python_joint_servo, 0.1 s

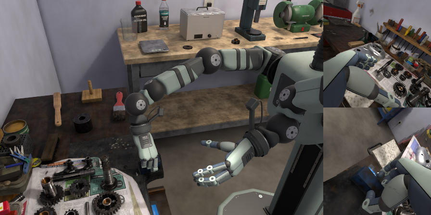R joints 106 -8 29 38 -5 -66 -82, 605 21 30, 6 -15 -99, -18 97 -16, 21, tips 13 16 91, 14 62 92, 6 37 61, -8 34 54. L joints 153 28 41 143 68 42 107, 506 194 204, 81 -48 -33, -48 -87 11, 81, tips 13 10 103, 18 -89 104, 3 -89 105, -11 -90 102. Torso joints 675. Camera 683 572 630, -18 -80 -57, -98 22 -1
right.servo_j([1.855, -0.138, 0.502, 0.658, -0.091, -1.151, -1.423])
right.gripper.move(0.021)
right.move_thumb(0.013, 0.016, 0.091)
right.move_index(0.014, 0.062, 0.092)
right.move_middle(0.006, 0.037, 0.061)
right.move_ring(-0.008, 0.034, 0.054)
left.servo_j([2.671, 0.496, 0.716, 2.489, 1.184, 0.732, 1.861])
left.gripper.move(0.081)
left.move_thumb(0.013, 0.010, 0.103)
left.move_index(0.018, -0.089, 0.104)
left.move_middle(0.003, -0.089, 0.105)
left.move_ring(-0.011, -0.090, 0.102)
torso.move(0.675)

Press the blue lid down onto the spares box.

right.servo_j([1.865, -0.125, 0.516, 0.669, -0.098, -1.152, -1.419])
right.gripper.move(0.017)
right.move_thumb(0.014, 0.020, 0.090)
right.move_index(0.014, 0.059, 0.091)
right.move_middle(0.006, 0.037, 0.062)
